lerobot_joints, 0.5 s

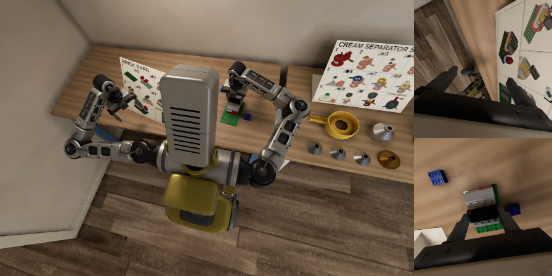R joints 90 24 -81 92 -90 98 76, 458 -70 82, 0 0 -100, -16 -99 0, 63. L joints 111 102 -83 123 -78 115 -99, 256 430 151, 0 0 -100, 83 -55 0, 110. Torso joints 252. Base. Camera -112 -133 907, 36 18 -92, 22 -97 -10
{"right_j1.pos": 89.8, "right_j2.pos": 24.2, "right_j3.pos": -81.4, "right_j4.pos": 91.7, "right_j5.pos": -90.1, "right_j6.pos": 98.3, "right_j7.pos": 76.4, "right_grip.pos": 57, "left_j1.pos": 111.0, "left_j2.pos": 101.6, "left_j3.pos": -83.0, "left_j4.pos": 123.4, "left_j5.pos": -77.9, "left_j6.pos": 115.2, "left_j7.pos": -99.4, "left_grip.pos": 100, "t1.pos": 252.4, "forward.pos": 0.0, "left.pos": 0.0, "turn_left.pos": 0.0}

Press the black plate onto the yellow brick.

{"right_j1.pos": 88.3, "right_j2.pos": 24.4, "right_j3.pos": -82.3, "right_j4.pos": 91.6, "right_j5.pos": -91.4, "right_j6.pos": 96.9, "right_j7.pos": 76.1, "right_grip.pos": 48, "left_j1.pos": 110.9, "left_j2.pos": 101.4, "left_j3.pos": -83.1, "left_j4.pos": 123.1, "left_j5.pos": -78.0, "left_j6.pos": 115.1, "left_j7.pos": -99.4, "left_grip.pos": 100, "t1.pos": 252.1, "forward.pos": 0.0, "left.pos": 0.0, "turn_left.pos": 0.0}
